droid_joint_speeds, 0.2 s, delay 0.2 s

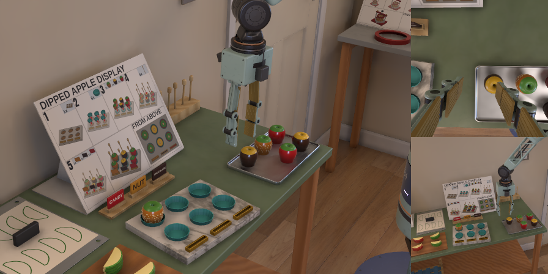R joints -15 27 116 1 36 51, 663 174 118, 1 1 -100, -60 -80 -2, 69. Torso joints 39. Base. Camera 687 1727 918, 4 -88 -47, -100 -6 3

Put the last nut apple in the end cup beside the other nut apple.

[0.25, -0.12, 0.33, 0.00, -0.21, -0.25, 0.61, 0.000, 0.000, 0.000, 0.00]
